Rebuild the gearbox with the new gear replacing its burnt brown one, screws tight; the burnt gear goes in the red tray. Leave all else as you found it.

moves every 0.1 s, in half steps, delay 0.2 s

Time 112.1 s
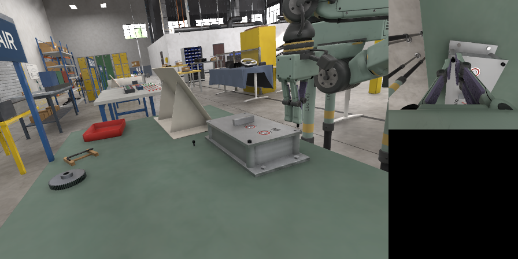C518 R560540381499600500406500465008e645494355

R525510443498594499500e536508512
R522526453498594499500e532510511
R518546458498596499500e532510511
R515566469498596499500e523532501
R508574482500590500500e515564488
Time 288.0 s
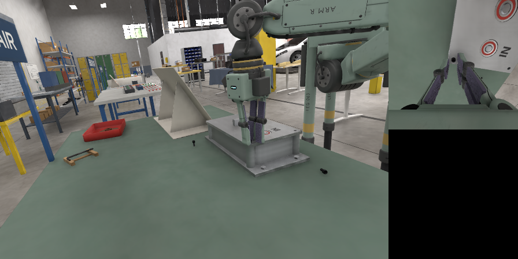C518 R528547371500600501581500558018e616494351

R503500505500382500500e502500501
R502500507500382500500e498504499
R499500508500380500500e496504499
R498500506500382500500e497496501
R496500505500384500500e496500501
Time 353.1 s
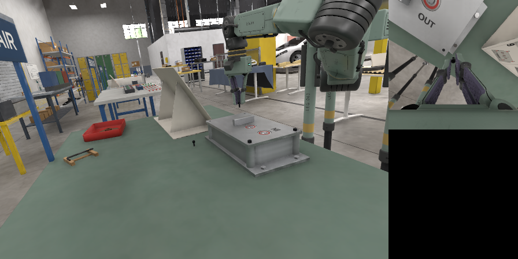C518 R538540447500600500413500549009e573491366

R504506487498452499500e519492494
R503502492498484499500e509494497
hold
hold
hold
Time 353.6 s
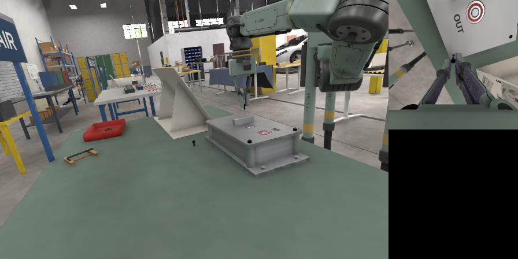C518 R540541442500600500400500501009e581489362

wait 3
R500508500
R501514498
R501514498
R498510499502500501500
R498508499
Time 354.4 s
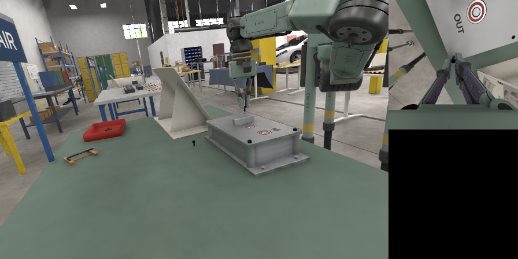C518 R540543442500600500400500501009e581489362

R500508500
R502508501
R500506500
R500504500
hold
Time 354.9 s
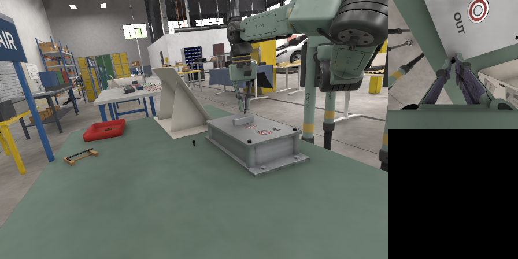C518 R540546442500600500400500501009e581491361

hold
hold
R500504500
R500506500
R500506500
R502506501500508500500
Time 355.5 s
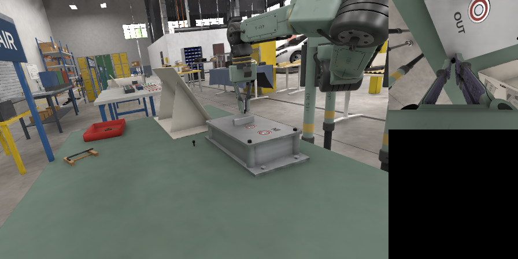C518 R540546442500600500400500501009e581491361

R503504499500550500500
R505502497500594500500e471558492
R506502496500614500500
R506502496500618500500
R504502495498620499500e489528496
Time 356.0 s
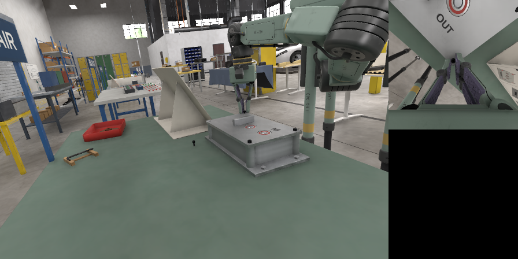C518 R540547442500600500407500537009e578497360

R504502493498618499500e505500497
R503502492500620500500e503508497
R501502492500620500500e501512496
R498502493498620499500e503500497
R498502493498616499500e503498499
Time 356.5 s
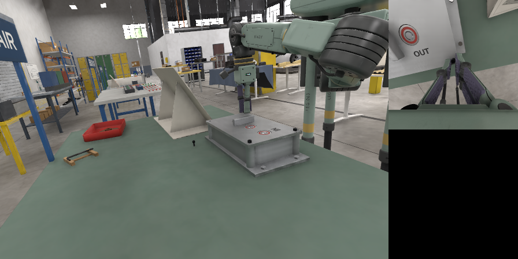C518 R541547440500600500505500600008e575505359

R496502494500618500500e503502499
R496502494500620500500e504496499
R495502496500620500500e508486501
R492502497499620502500e504492501
R494502500499620502500e500498500
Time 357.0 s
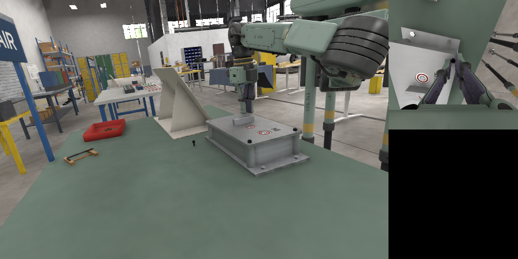C518 R540547439500600500592500540008e576505358

R494502500498618499500e496492505
R493502502498618499500e497492503
R495502503499618502500e497500501
R496502505499618502500e497496503
R496502505500620500500e492502504
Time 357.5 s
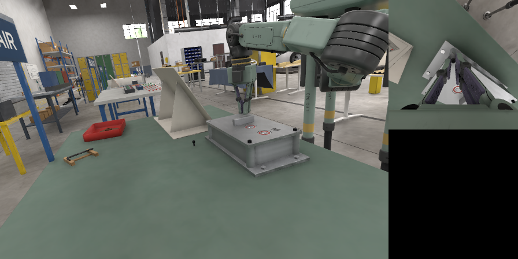C518 R539547439500600500582500443008e576503359

R498502506500618500500e492504504
R500502506500620500500e497496503
R502502507500620500500e491508503
R503502505500612500510
R501502503500570500509
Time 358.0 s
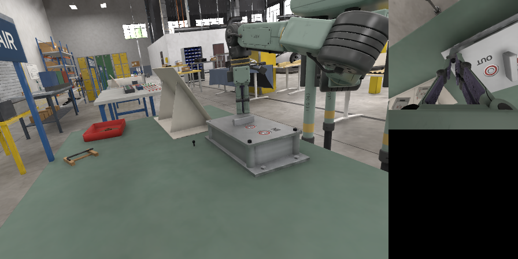C518 R538547441500600500485500401008e575503360

R502502501500526500500
hold
hold
hold
R496498499500450500500
R495498496500400500500
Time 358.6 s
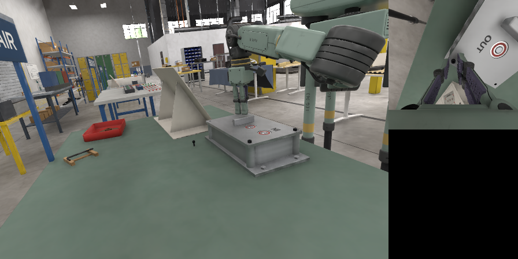C518 R539548441500600500436500423018e572508360

R498498493500382500500e539438498
R500500494500382500500
R500500494499382502500e527462501
R502500494502380501500e522478499
R504500495502382501500e514492496
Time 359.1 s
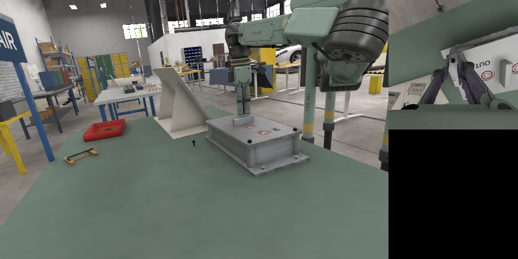C518 R538547440500600500512500401018e579496360

R506500496500380500500e506500496
R506500496500382500500e507498498
R505500497500382500500e507496498
R506500500500382500500e506494500
R506500500500382500500e508488501
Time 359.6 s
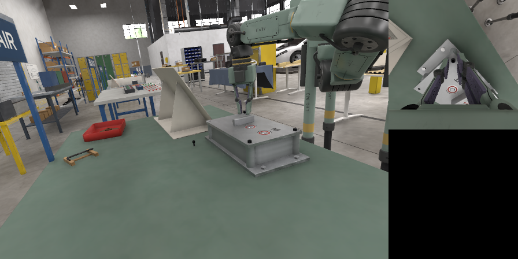C518 R539547439500600500595500468018e582493360

R506500502500382500500e504494499
R505500504500382500500e494508498
R504500506500382500500e494506498
R504500506500380500500e501492503
R503500505500380500500e499494502
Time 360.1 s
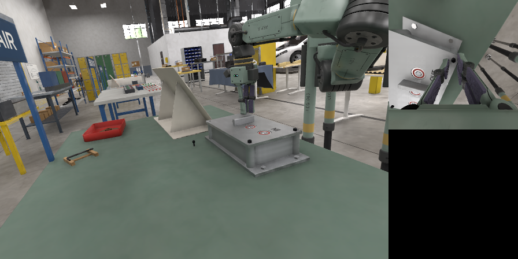C518 R541547439500600499570500572018e583492360

R500500506500380500500e492508499
R497500508502382501500e487514500
R498500506500380500500e493502502
R496500505500382500500e495498503
R496500505500380500500e493502502
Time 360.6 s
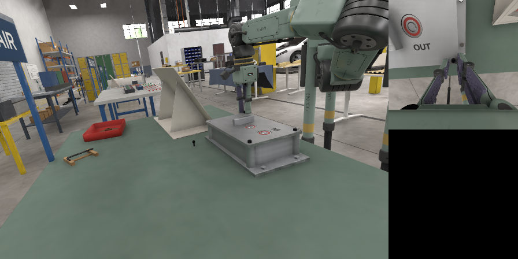C518 R541547441500600500465500594018e581493360

R495500503500382500500e499494504
R495500503500392500482e503490503
R497500501500432500500
R497500501500476500500
hold
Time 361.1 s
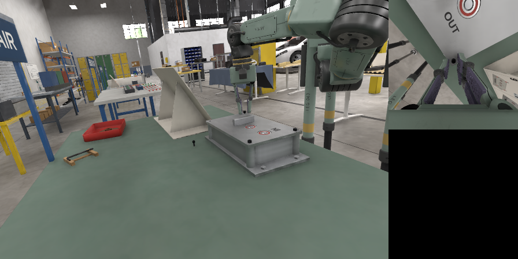C518 R540547442500600500402500521018e581491361

hold
hold
R502500501500508500500
R504500499500550500500e484534490
R505500497500594500500
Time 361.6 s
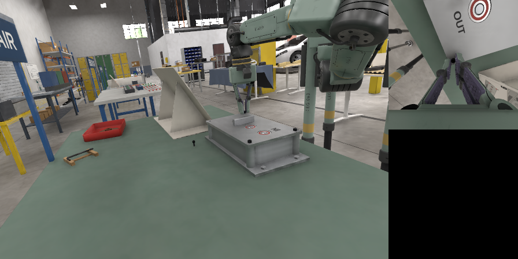C518 R540547442500600500400500501009e581490362

R506500496501614498500
R506500496501620498500
R504500493500618500500e489536494
R504500493500620500500e506504496
R503498492500616500500e503506497
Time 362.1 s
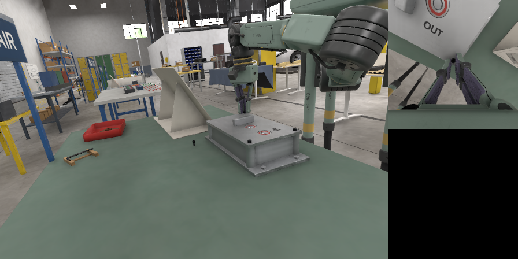C518 R541547441500600500432500573008e575503359

R501498492500618500500e504508495
R498498493500618500500e505498497
R498498493500616500500e504498499
R496498494500618500500e503500499
R496498494499620502500e507494498
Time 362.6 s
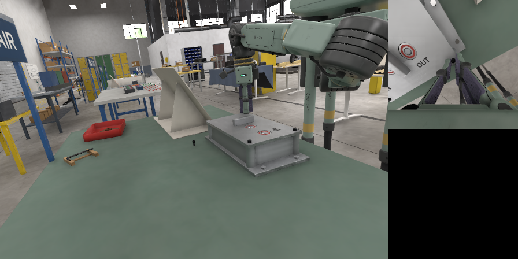C518 R541547440500600500527500596008e576505358

R495498496499618502500e502496501
R492498497500620500500e501492503
R494498500500618500500e501490503
R494498500499620502500e501490504
R493498502499616502500e499492504
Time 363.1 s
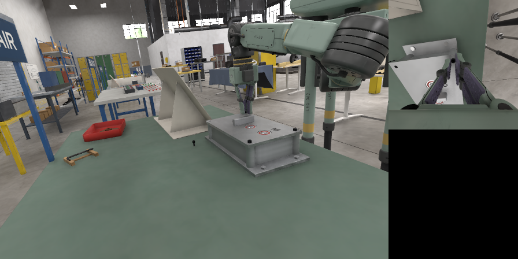C518 R540548439500600500600500507008e576505358

R495498503500620500500e497496503
R496498505500618500500e497494503
R496498505499620502500e495500503
R498498506499620502500e492504504
R500498506500618500500e497494503
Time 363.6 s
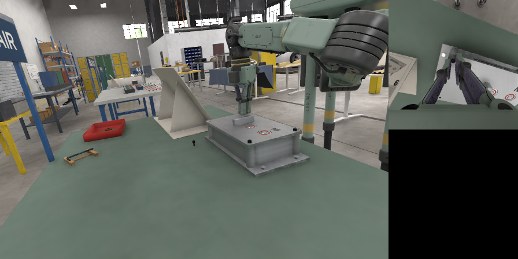C518 R538548440500600500550500413008e576503359

R502498507500616500500e491508503
R503498505500610500510
R501498503500570500509
hold
R502500501500504500500
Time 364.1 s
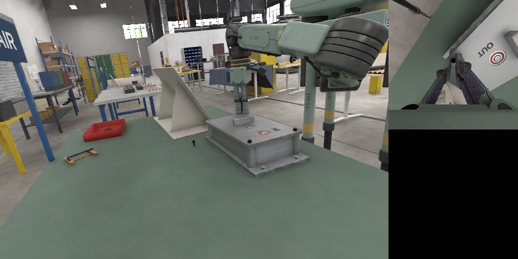C518 R538548441500600500453500412009e573507360

hold
hold
R499500497500450500500
R497500497500400500500e530446498
R497500495500382500500
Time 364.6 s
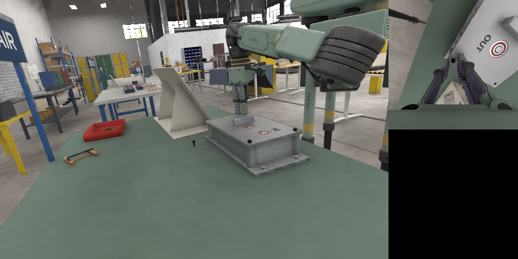C518 R539547441500600500436500423018e572508360

R500500494500382500500
R501500492500382500500e525464500
R503500492502382501500e522478499
R504500495502382501500e513492498
R505498497500382500500e503502497
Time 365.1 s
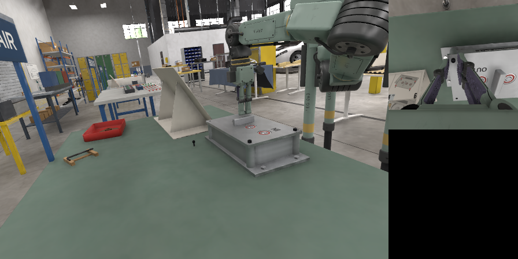C518 R538547440500600499535500406018e580495360

R505498497500380500500e505498497
R505500497500382500500e507496498
R507500498500384500500e508492501
R506500500500384500500e510486501
R506500502500380500500e504494501
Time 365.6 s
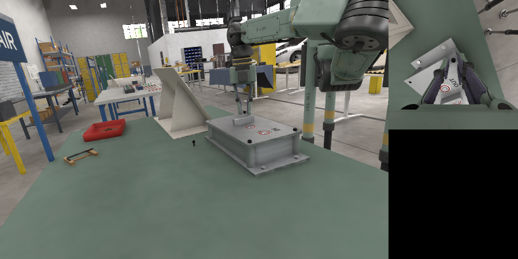C518 R540547439500600500600500491018e582493360

R505500504500380500500e494508498
R504500506502380501500e496506499
R503500505500380500500e499494502
R503500505500382500500e499494504
R500500506500384500500e491506501
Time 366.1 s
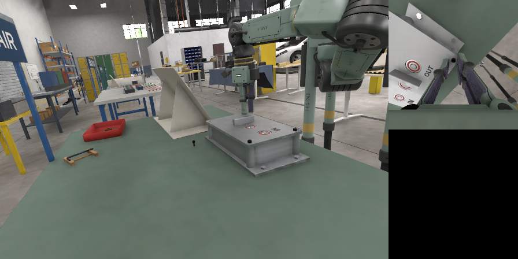C518 R541547439500600500551500586018e583492360

R499500508500380500500e485514499
R497500508500380500500e493502502
R496500505500380500500e497496503
R497500503500380500500e496502501
R495500503500382500500e497498501
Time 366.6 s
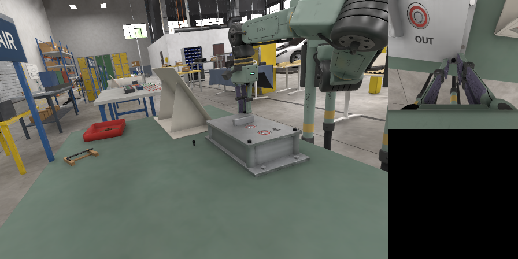C518 R541547441500600500456500590018e581492360

R493500502500390500482e501490503
R495500503500428500500
hold
hold
hold
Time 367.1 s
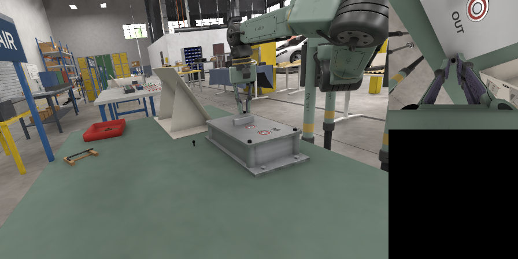C518 R540547442500600500400500502012e581490361

hold
R501500498500508500500
R503500499500550500500
R505500497500594500500e472558490
R506500496500614500500
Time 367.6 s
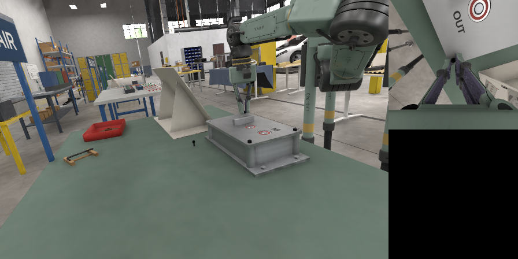C518 R540547442500600500400500502008e581491361

R506500496500616500500
R504500493500620500500e491532495
R503500492500618500500e508500496
R501500492500618500500e503506497
R501500492500618500500e501510496
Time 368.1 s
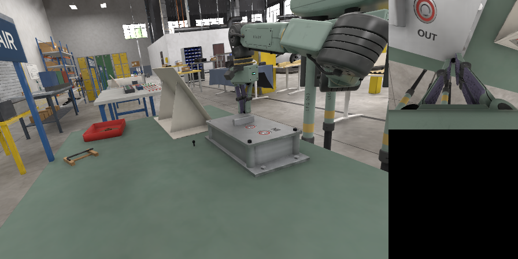C518 R541547441500600500441500581008e575504359

R498500493500618500500e505498497
R496500492500620500500e504498499
R496498494500618500500e503502497
R496498494499616502500e507494498
R493498496499620502500e504492501
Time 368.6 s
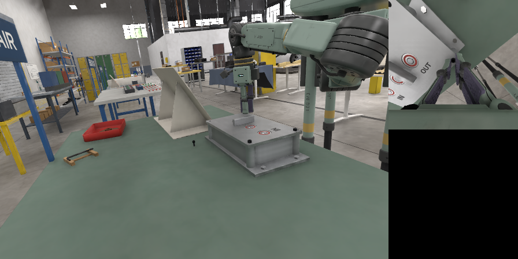C518 R541547439500600500558500582008e576505358

R492498497500620500500e502492501
R494498500500618500500e501490503
R493498502499616502500e501488504
R495498503499620502500e499492504
R494498504499622502500e495500503
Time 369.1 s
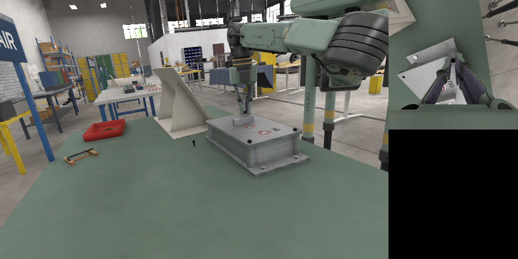C518 R540547439500600500599500485008e577504358

R496498505500616500500e497494503
R498498506500620500500e495500503
R498498506500618500500e492504504
R500498506500616500500e497494503
R502498507500618500500e491506503
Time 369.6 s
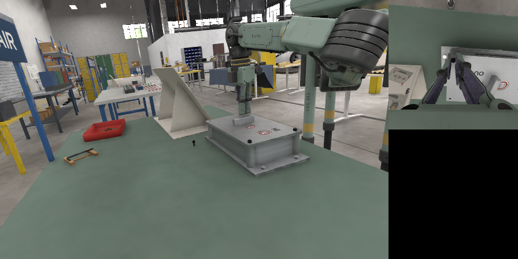C518 R538548440500600500539500408008e576503359

R503498505500612500510
R503498503500568500500
hold
R500500500500504500500
R500500500
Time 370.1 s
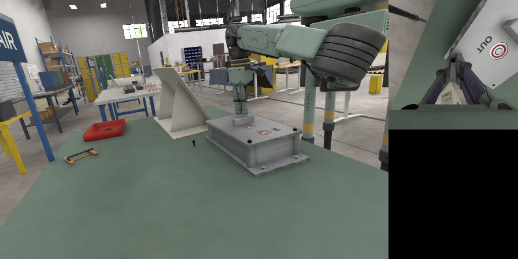C518 R539547441500600500438500422012e572508360

R500500500
hold
hold
R499500497500450500500
R497500495500400500500
R498500493500380500500
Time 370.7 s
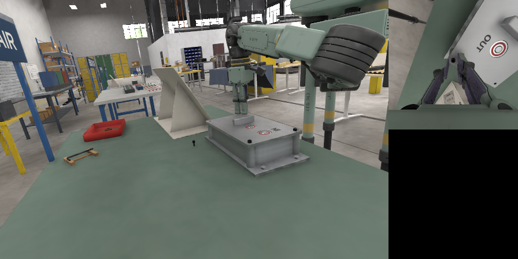C518 R539547441500600500436500423018e572508360

R500500494500380500500e539436503
R500500494500380500500e527460501
R502500494502382501500e522478499
R504500495502384501500e514492496
R506500496500380500500e506502496
